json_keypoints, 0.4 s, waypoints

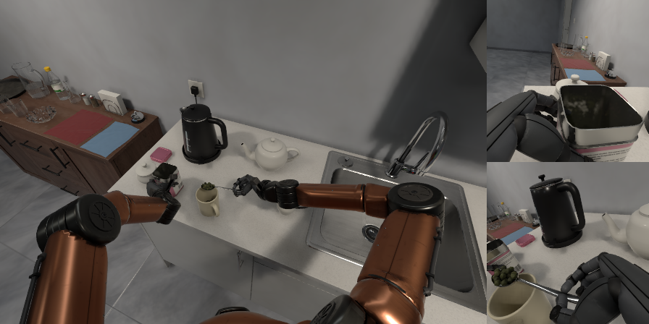R 539 -185 110, 25 83 -50, 91 -38 -17, 0, tips 15 27 90, 16 43 92, 6 37 57, -9 35 51. L 699 34 66, 68 -47 -57, -57 -82 1, 68, tips 14 5 105, 16 -75 105, 3 -75 106, -12 -72 102. Camera 56 -30 778, 64 -26 -72, -37 -93 0
{"right": {"points": [508.6, -284.1, 170.3, 529.3, -181.0, 111.7, 547.9, -188.7, 108.3], "thumb": [14.6, 26.7, 90.4], "index": [15.9, 43.1, 91.9], "middle": [5.5, 36.6, 57.2], "ring": [-8.5, 34.8, 51.2]}, "left": {"points": [618.2, 90.6, 134.1, 674.3, -2.4, 66.8, 724.2, 70.1, 65.8], "thumb": [13.9, 5.5, 104.6], "index": [16.5, -75.0, 105.3], "middle": [2.8, -75.3, 105.7], "ring": [-11.6, -72.3, 102.2]}}

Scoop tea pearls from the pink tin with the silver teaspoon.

{"right": {"points": [508.4, -282.8, 174.2, 528.4, -181.4, 112.4, 547.0, -189.2, 109.0], "thumb": [14.9, 29.8, 89.1], "index": [16.1, 40.3, 90.3], "middle": [5.4, 36.6, 57.9], "ring": [-8.5, 34.8, 51.1]}, "left": {"points": [617.3, 90.8, 131.6, 677.7, 3.7, 64.4, 719.3, 64.3, 63.5], "thumb": [13.1, 0.6, 105.6], "index": [16.6, -72.0, 105.3], "middle": [2.9, -73.8, 105.7], "ring": [-11.0, -71.9, 102.2]}}
